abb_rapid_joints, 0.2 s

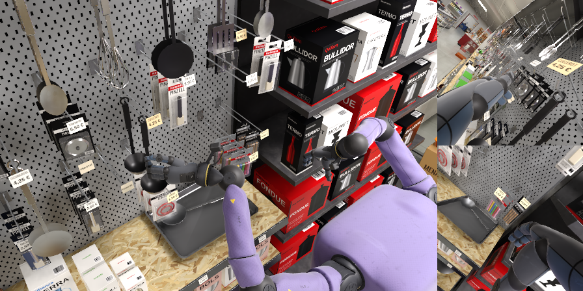R joints 132 1 -65 94 90 -115 93, 347 49 1309, 0 0 -100, 100 0 0, 83, tips 17 -11 104, 26 92 107, 7 92 107. L joints -14 118 65 85 45 -72 137, 506 556 1547, 100 5 -1, 5 -100 0, 0, tips 59 -82 68, 26 -79 102, 7 -79 102. Torso joints 334. Camera -182 889 2250, 59 -46 -66, -61 -79 0
T_ROB_R: MoveAbsJ [131.8,0.5,-64.6,93.7,90.2,-115.4,92.9], vmax, fine, tool0;
T_ROB_R: g_MoveTo 82.6;
T_ROB_R: Set_thumb [16.7,-10.8,104.2];
T_ROB_R: Set_index [26.3,91.8,106.6];
T_ROB_R: Set_middle [7.2,91.8,106.6];
T_ROB_L: MoveAbsJ [-14.4,117.5,65.2,85.1,45.5,-72.5,137.5], vmax, fine, tool0;
T_ROB_L: g_MoveTo 0.0;
T_ROB_L: Set_thumb [58.6,-81.5,67.6];
T_ROB_L: Set_index [26.3,-78.5,101.5];
T_ROB_L: Set_middle [7.2,-78.5,101.5];
Set_torso [334.5];

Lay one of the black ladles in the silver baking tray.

T_ROB_R: MoveAbsJ [131.9,0.4,-64.6,93.7,90.3,-115.4,93.0], vmax, fine, tool0;
T_ROB_L: MoveAbsJ [-18.1,122.3,64.4,77.9,45.4,-68.9,139.3], vmax, fine, tool0;
T_ROB_L: Set_thumb [58.8,-81.4,67.6];
T_ROB_L: Set_index [26.3,-78.8,101.4];
T_ROB_L: Set_middle [7.2,-78.8,101.4];
